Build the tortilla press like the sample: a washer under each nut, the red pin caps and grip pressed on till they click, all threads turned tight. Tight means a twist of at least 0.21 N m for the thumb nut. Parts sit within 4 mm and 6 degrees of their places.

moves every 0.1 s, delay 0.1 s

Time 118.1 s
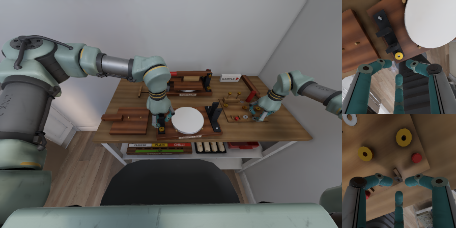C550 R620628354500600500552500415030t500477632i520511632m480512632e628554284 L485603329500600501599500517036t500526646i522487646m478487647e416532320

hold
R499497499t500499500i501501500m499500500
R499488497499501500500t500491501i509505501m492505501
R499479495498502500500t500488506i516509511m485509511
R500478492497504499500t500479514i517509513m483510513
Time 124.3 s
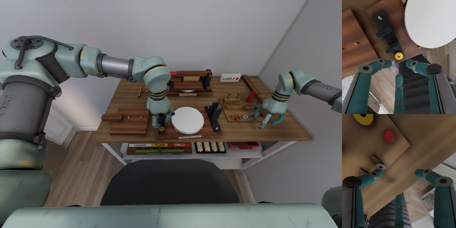C550 R623624343505598483530483406080t500452647i541524646m458524646e629552283 L485604329500600501599500516036t500526646i522487646m478487647e416532320

R512506505
R503506501
R497504498
R493502496
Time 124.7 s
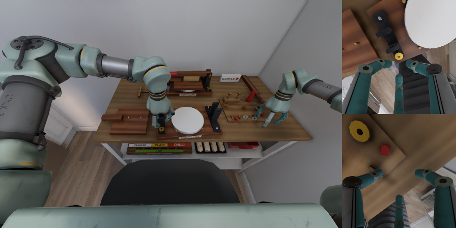C550 R628626345505598483530482406080t500452647i541524646m458524646e627552285 L485604329500600501599500516036t500526646i522487646m478487647e416532320

R492501495
R492500495
R492499495
R492499495
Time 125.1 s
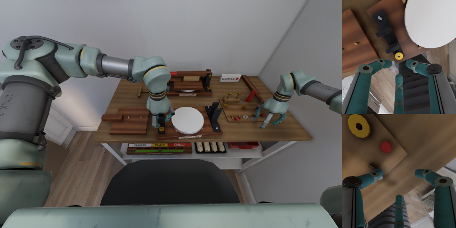C550 R626627344505598483530483406080t500452647i541524646m458524646e628553285 L485604329500600501599500516036t500526646i522487646m478487647e416532320

R492497495
R494492496
R495486497
R497486498
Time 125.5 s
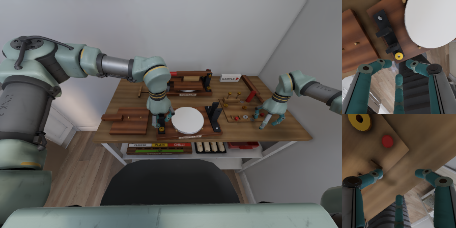C550 R624627343505598483530483406080t500452647i541524646m458524646e628553284 L485604329500600501599500517036t500526646i522487646m478487647e416532320

hold
hold
hold
hold
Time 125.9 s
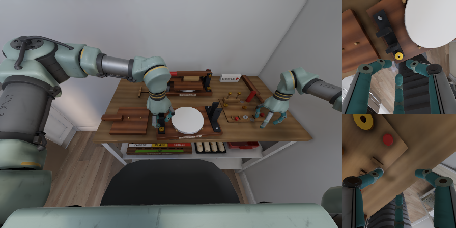C550 R623624343505598483530483406080t500452647i541524646m458524646e629551283 L485604329500600501599500516036t500526646i522487646m478487647e416532320

R496494502502503500500t500504500i497498500m504498500
R493491506504506501500t500510493i490494491m510494491
R490491510507509501500t500512490i490494490
R489493513508511501500t500511488i489493488m511493488
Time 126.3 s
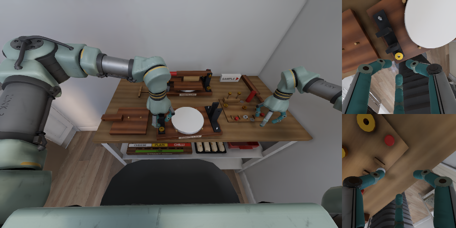C550 R622622344504599485527485405065t500459643i535520642m465520642e629551283 L485604329500600501599500516036t500526646i522487646m478487647e416532320

R488497514508512501500t500511492i490494493m510494493
R488500514508512502500t500508495i490494496m510494495
R488503514508512502500i496498498m507496498
R489507513507511502500t500503499i496498499
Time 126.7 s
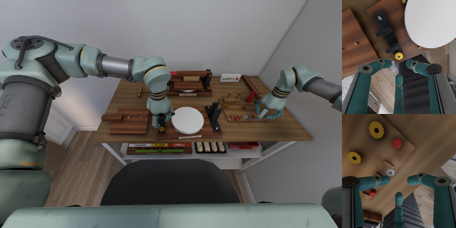C550 R619622349501600493515493401038t500471633i523513633m477513633e629552283 L485604329500600501599500516036t500526646i522487646m478487647e416532320

R492511510506509501500t500503500
R494514506t500494502m502499499
R497516502503503500500t500501499i495497498m505497498
R498516500t500502499i499500500m501499500
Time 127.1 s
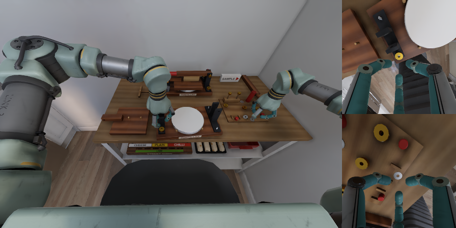C550 R617626352500600499506499400034t500471634i520512632m480512632e628554283 L485604329500600501599500517036t500526646i522487646m478487647e416532320

R499512499t500507498i497498499m503498499
Rt500504500i502501501m498502501
hold
hold
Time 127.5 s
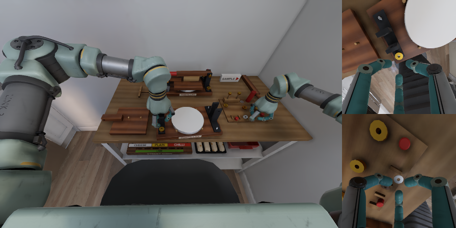C550 R616630353500600500505500400028t500476632i519511632m482511632e628557283 L485604329500600501599500516036t500526646i522487646m478487647e416532320

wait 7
R500501499
R499503499
R499505499
R499505499
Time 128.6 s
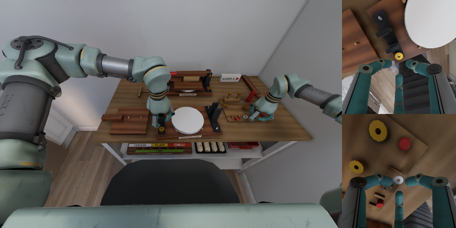C550 R617630353500600500505500400030t500476632i520512632m480512632e628557283 L485604329500600501599500516036t500526646i522487646m478487647e416532320

R499505499
R499505499
R499505499
R499506499
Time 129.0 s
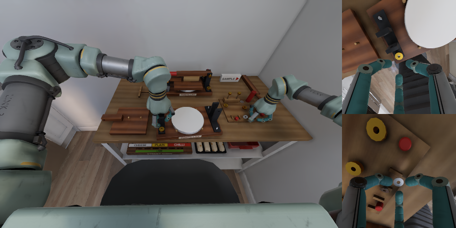C550 R617633353500600500505500400030t500477632i520512632m480512632e628558284 L485604329500600501599500516036t500526646i522487646m478487647e416532320

R499506499
hold
R499502498
R499498499
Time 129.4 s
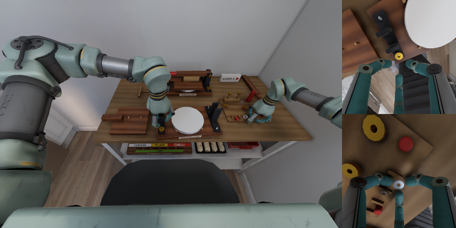C550 R617635353500600500505500400030t500477632i520512632m480512632e628559284 L485604329500600501599500516036t500526646i522487646m478487647e416532320

hold
Rm499500501
hold
Rm499500500
hold
Rt500501500i499500500m501499500
Rt500505500i496498500m504497500
hold
R499499498t500504500i496498500m504498500
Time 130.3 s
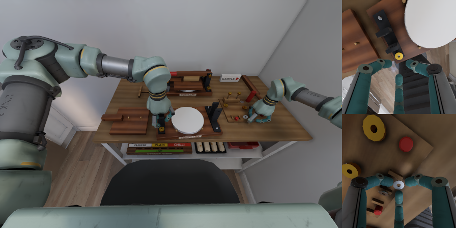C550 R617635353500600500505500400026t500479632i518511632m482511632e628559284 L485604329500600501599500516036t500526646i522487646m478487647e416532320

Rt500503500i496498500m504498500
R499500498t500503500i496498500m504498500
Rt500503500i496498500m504498500
Rt500501500i499499500m502499500
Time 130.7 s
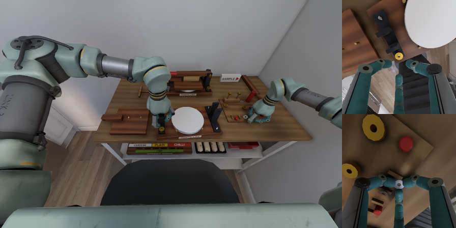C550 R617635353500600500505500400018t500483633i515509632m486508633e628559284 L485604329500600501599500516036t500526646i522487646m478487647e416532320

Rt500501499i498498498m503498498
R499500499t500502498i495497497m505497497
hold
R499499499m504498497
hold
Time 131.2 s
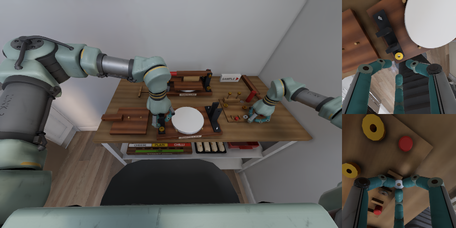C550 R617635353500600500505500400017t500483632i515508632m486508633e628559284 L485604329500600501599500517036t500526646i522487646m478487647e416532320

hold
R499496499 L483497496500497500500
R499492499 L466495493500494500500
R499487499 L449493491500491500500
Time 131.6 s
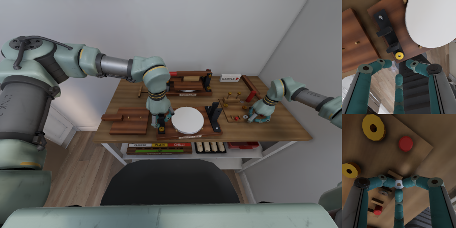C550 R617635353500600500505500400017t500483632i515508633m486508632e627559284 L483603329499600501598500518036t500526646i523487646m478487647e415532320

R496481499 L440492489500489500500
R487470499 L436491488500488500500
R476459500500499500500 L435491488500487500500
R458454502500498500500 L436491488499487500500
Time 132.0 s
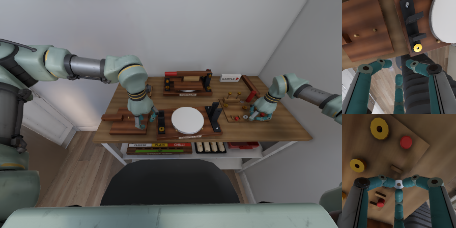C550 R615629353500600500505500400017t500483632i515508633m486508632e628557284 L465601326500600501596500529036t500526646i523487646m478487647e400531313

R443453503499497500500 L436491488499488500500
R432454504499497500500 L435491488499488500500
R427455504499497500500 L436491488500488500500
R426455503500496500500 L442492489500489500500
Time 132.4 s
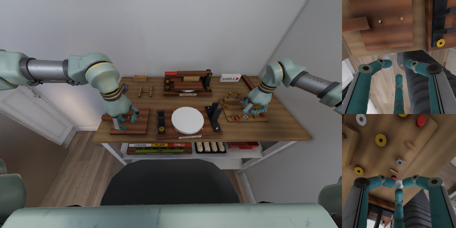C550 R599615354500600500508500400017t500483632i515508633m486508632e626552287 L446599323500600500591500541036t500526646i523487646m478487647e382530301

R426456503500496500500 L451494490500491500500
R425459503500496500500 L467495493
R424464503500496500500
R421475504500496500500
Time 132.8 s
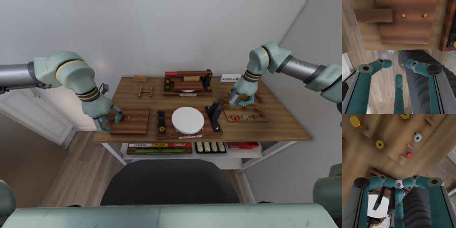C550 R576602356500600500512500401017t500483632i515508633m486508632e619546297 L432597321500600500587500550036t500526646i523487646m478487647e370532288

R419485504500496501500
R417496504500496501500 L500499499500499500500
R416502503500495501500
R416507503500495500500
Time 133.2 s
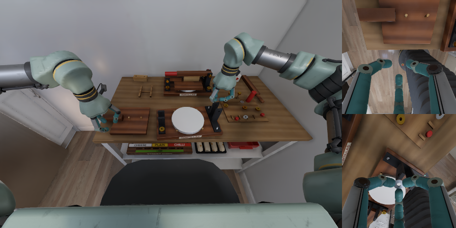C550 R551597357500600500517500401017t500483632i515508633m486508632e606543309 L431597320500600500586500550036t500526646i523487646m478487647e369532286

R416510503500495500500
R416512504500496500500
R416512503500496501500
R416512503500496501500
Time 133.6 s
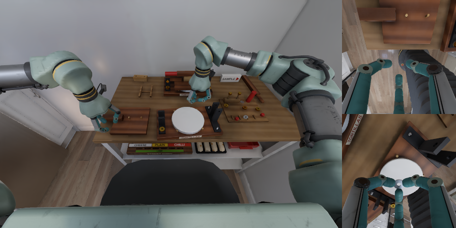C550 R525601358500600499522499402017t500483632i515508633m486508632e587544320 L431597320500600500586500551036t500526646i523487646m478487647e369532286

R417512503500496501500
R417512503500495501500
R420515503
R432526502501496501500
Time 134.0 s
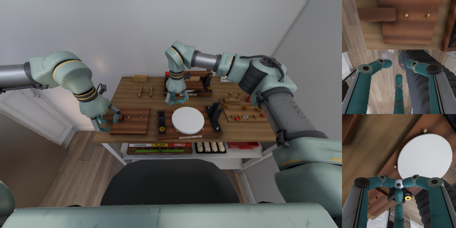C550 R499605360500600499526499403017t500483632i515508633m486508632e565547326 L431597320500600500586500551036t500526646i523487646m478487647e369532286

R449538501i495498496m503497498
R470546500
R486546499
R496533499
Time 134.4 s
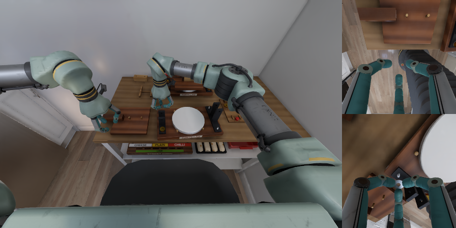C550 R483616360500600499529499404017t500482632i514508632m485507633e547553327 L431597320500600500586500551036t500526646i523487646m478487647e370532286

hold
Rm505499497
hold
hold
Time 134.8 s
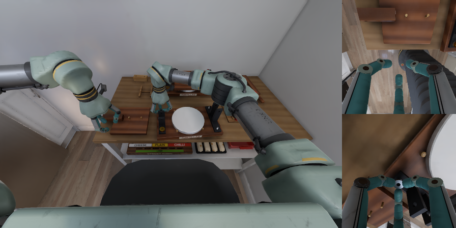C550 R482623361499600500529500404017t500482632i514508632m485507633e545558327 L431597320500600500586500551036t500526646i523487646m478487647e370532286

hold
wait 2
R503499499 L502498499
R504499498
Re499505500 L503498499
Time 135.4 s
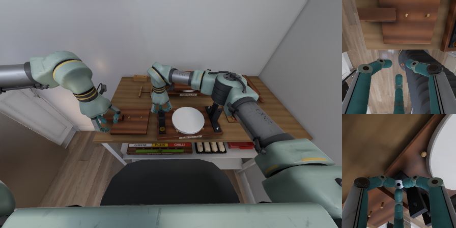C550 R482623361499600500529500404017t500483632i514508632m485508632e545559327 L431597320500600500586500551036t500526646i523487646m478487647e370532286

hold
hold
hold
hold
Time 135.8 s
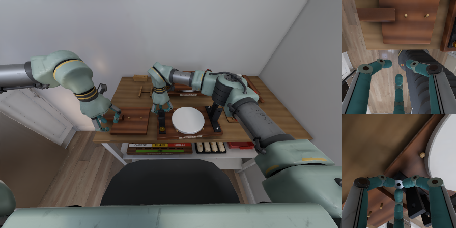C550 R483623360499600499529500404017t500483632i514508632m485508632e546559327 L431597320500600500586500551036t500526646i523487646m478487647e370531286

hold
R501500498500499500500
R501502497
R501504497
R501505498
R501506498
